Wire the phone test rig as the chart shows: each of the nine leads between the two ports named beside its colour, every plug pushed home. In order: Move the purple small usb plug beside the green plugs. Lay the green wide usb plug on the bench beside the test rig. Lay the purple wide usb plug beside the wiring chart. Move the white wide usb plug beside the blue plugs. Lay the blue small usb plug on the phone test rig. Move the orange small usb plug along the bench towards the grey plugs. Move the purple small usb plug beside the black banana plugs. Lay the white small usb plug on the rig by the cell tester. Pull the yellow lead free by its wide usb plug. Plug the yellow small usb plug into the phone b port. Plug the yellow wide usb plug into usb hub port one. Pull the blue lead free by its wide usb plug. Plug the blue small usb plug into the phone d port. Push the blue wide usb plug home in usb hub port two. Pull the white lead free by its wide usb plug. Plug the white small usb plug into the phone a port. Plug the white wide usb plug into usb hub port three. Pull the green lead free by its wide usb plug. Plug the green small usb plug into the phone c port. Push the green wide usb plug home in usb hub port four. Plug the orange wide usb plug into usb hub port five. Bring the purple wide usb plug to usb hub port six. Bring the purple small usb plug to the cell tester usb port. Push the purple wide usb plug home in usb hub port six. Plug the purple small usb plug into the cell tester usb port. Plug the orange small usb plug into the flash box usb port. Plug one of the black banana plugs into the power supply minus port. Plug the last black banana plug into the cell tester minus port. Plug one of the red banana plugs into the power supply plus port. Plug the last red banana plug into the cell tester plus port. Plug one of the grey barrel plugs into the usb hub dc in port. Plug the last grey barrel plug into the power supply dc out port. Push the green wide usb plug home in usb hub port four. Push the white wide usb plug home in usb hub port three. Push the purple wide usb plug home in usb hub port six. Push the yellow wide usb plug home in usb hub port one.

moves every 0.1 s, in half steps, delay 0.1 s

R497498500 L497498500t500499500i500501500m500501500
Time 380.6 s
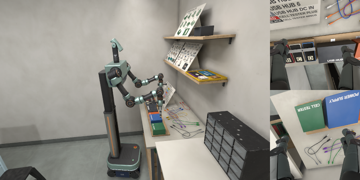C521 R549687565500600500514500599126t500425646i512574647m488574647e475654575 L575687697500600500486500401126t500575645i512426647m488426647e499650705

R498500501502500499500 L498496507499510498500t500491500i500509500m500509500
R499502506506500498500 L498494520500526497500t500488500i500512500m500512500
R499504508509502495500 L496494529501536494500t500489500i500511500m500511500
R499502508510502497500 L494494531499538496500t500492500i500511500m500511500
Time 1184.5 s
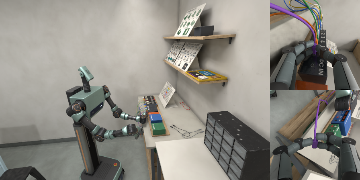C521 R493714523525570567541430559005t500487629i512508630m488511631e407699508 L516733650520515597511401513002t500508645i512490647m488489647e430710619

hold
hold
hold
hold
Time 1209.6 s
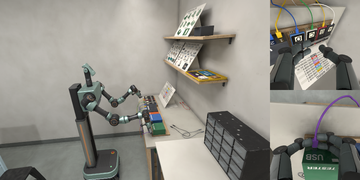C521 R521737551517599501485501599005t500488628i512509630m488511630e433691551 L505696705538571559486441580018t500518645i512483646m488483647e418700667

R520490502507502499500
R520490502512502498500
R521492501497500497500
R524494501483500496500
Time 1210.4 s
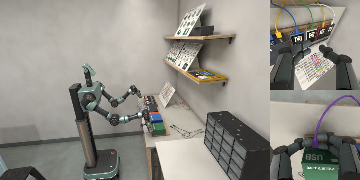C521 R522737551517599500486503599005t500488628i512509630m488511630e434690552 L505696705538571559486441580018t500518645i512483646m488483647e418700667

hold
hold
hold
hold
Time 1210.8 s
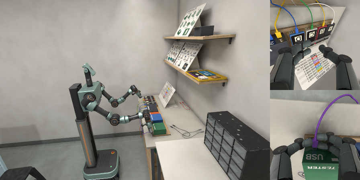C521 R523737551517599502486501599005t500488628i512509630m488511630e434690551 L505696705538571559486441580018t500518645i512483646m488483647e418700667

hold
R497494503
R487496503
R486500502
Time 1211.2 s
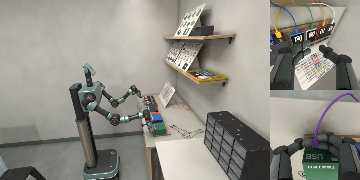C521 R523737551518598502486501599005t500488628i512509630m488511630e434690551 L505696705537571559486441580018t500518645i512483646m488483647e418700667

Rt500507497i500493497m500492497
hold
Rt500507496
Ri500493496
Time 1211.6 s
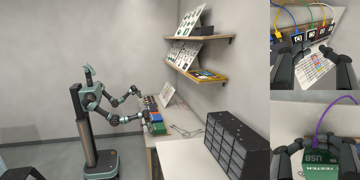C521 R522737551518598502486501599005t500488629i512509631m488511631e433692551 L505696705537571559486441580018t500518645i512483646m488483647e418700667

hold
R503494500503498497500
R513492500511496494500
R518494500508494494500
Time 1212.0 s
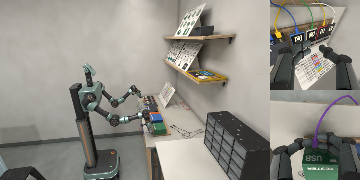C521 R522737551518598503485500599005t500487629i512509631m488511631e433691551 L505696705537571559486441580018t500518645i512483646m488483647e418700667

R514498498489496496500
R511496501485498497500t500509495i500492495m500491495
R510496502496500498500t500510495i500491495m500490495
R507496502507500499500t500511494m500489495
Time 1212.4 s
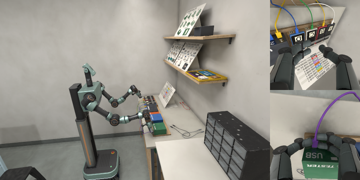C521 R524737551520598501482503598005t500488629i512509631m488511631e433690551 L505696705538571559486441580018t500518645i512483646m488483647e418700667

Rm500489495
hold
Ri500490495
hold
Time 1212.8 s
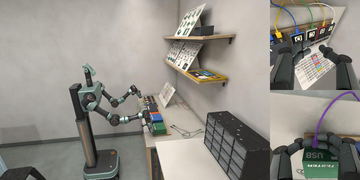C521 R524737551520598504482500598005t500488629i512509631m488511631e434690550 L505696705538571559486441580018t500518645i512483646m488483647e418700667

R504496502
R496498501
R493498501
R493498501
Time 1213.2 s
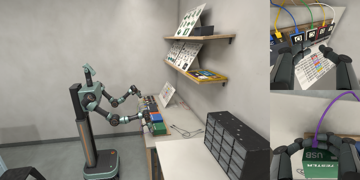C521 R524737551521598504482500598005t500488629i512509631m488510631e433691550 L505696705538571559486441580018t500518645i512483646m488483647e418700667

Rt500508496i500493496m500492496
hold
hold
hold
